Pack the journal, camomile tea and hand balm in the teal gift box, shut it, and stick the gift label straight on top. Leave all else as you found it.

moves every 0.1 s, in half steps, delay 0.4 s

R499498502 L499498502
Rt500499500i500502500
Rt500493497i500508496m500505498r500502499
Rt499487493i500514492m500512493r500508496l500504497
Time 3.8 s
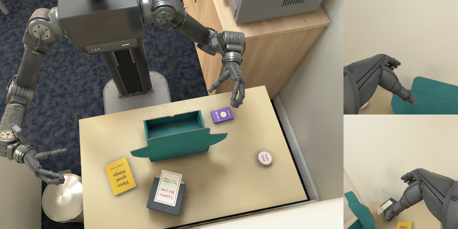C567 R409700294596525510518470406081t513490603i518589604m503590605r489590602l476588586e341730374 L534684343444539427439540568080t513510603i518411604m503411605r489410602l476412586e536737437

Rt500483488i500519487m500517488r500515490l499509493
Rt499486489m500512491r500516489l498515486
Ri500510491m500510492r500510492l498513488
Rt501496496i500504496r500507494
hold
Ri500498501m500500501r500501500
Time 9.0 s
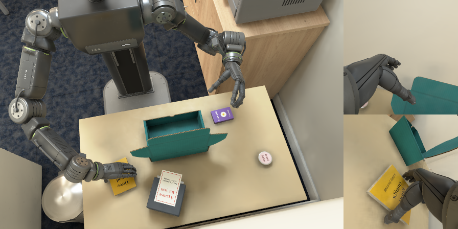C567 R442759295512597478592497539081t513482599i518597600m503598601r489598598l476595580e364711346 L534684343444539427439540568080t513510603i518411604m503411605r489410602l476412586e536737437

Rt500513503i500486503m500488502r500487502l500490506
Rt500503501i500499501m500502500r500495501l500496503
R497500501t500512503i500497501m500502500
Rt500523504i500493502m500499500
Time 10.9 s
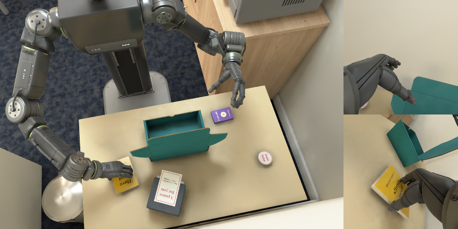C567 R441754296513596477592497538058t513509607i517576608m503583606r489584603l476583588e361709346 L534684343444539427439540568080t513510603i518411604m503411605r489410602l476412586e536737437

R506484541498502496500i500510499m500508500
R503496514t500494499
hold
hold
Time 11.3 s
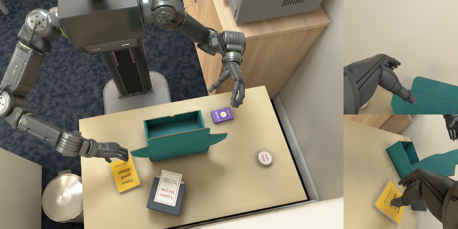C567 R440744312515594469594496535051t513509606i517571607m503573606r489576603l477576591e348707350 L534684343444539427439540568080t513510603i518411604m503411605r489410602l476412586e536737437

R501508484506500502500t500494500i500505500m500505500r500506500l500504498
R505520465513498506500t500489498i500510498m500511499r500511499l500508496
R514530437520496509500t500486494i500514494m500515495r500515496l500512492
R524534419525496512500t500489495i500511494m500512495r500512496
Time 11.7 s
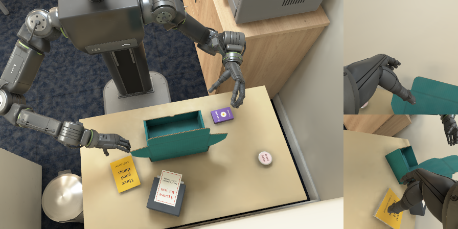C567 R441742316516593468594495534070t513498605i517581606m503581606r489581602l476582589e346707352 L534684343444539427439540568080t513510603i518411604m503411605r489410602l476412586e536737437

R527536414523496513500r500507497l500506496
R526536419518496510500
R519540443510496507500
R510542468505498503500
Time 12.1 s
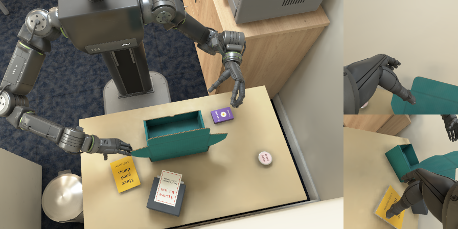C567 R441745312514595474594495534081t513488603i517590604m503591604r489591601l476589585e350708349 L534684343444539427439540568080t513510603i518411604m503411605r489410602l476412586e536737437

R503544488
R499540497
R498530499
R497520501
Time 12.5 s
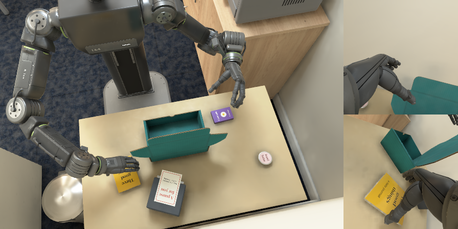C567 R446751299509598485593497536081t513482599i517597599m503598601r489598598l476595580e366708344 L535684343444539427439540568080t513510603i518411604m503411605r489410602l476412586e536737437

R499510502500500500500
R499506502
hold
hold
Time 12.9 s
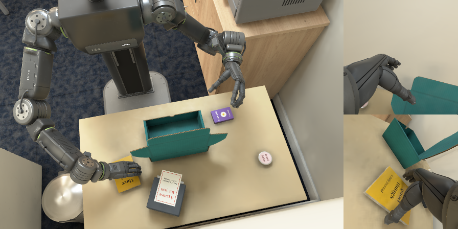C567 R446758297508599486593497537081t512481599i517597599m503598601r489598598l476595580e369710344 L534684343444539427439540568080t513510603i518411604m503411605r489410602l476412586e536737437

hold
Rt500504502i500499501m500497502r500496502l500498501
Rt500509504i500493504m500492504r500490504l500493505
Rt500512505i500490506m500488504r500487504l500490507
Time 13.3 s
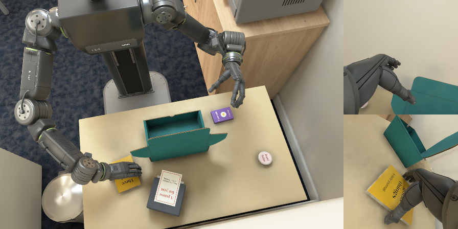C567 R446760297508599486593497537081t512481599i517597599m503598601r489598598l476595580e370711344 L535684343444539427439540568080t513510603i518411604m503411605r489410602l476412586e536737437

Rt500512504i500489505m500488503r500489502l500490506
Rt500508502i500489503m500490501r500497501l501492504
Rt500510503i500498501m500502500l501500500
Rt500521504i500495501m500501500l500503499
Rt501530504i500491502m500498500r501496501
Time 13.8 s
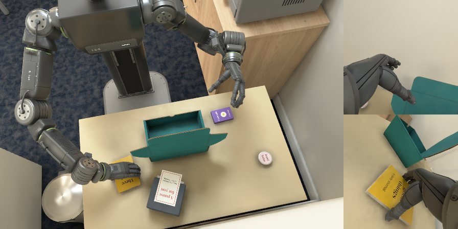C567 R446759297508599486593497537081t512487602i517592603m503590604r489590601l476589585e370711344 L534684343444539427439540568080t513510603i518411604m503411605r489410602l476412586e536737437

Rt501528504i500488503m500495501
Rt501531504i500483504m500489501l500497502
Rr500494502l500496502
hold
